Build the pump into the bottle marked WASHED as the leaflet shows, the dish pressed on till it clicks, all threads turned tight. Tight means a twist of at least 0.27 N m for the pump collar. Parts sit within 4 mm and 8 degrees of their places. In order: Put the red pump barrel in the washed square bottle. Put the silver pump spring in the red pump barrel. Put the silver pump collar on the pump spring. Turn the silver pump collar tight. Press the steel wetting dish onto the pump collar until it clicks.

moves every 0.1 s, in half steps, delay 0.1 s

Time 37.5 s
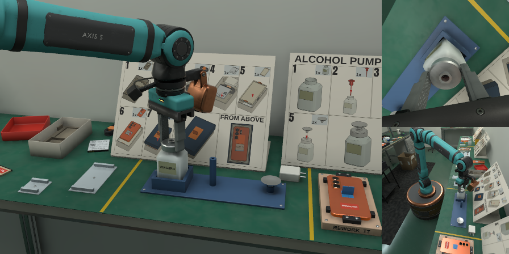C522 R488602473500600500438500579048

R498498499500588500500
R498498499500612500500
R498498499500618500500
R498498500500620500500
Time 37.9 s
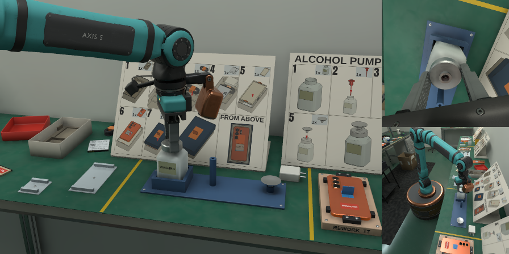C522 R488602473500600500497500600048

R498498498500620500500
R498498498500620500500
R499498498500616500500
R499498498500602500500
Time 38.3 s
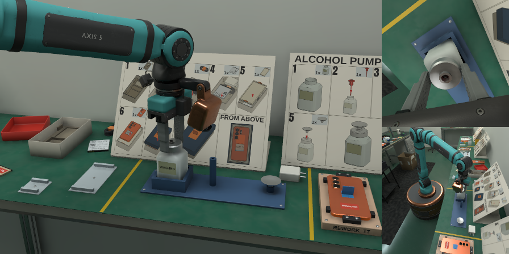C522 R488602473500600500574500567048

R499498499499584501500
R498498499500566500500
R498498499500550500500
R498498499500538500500
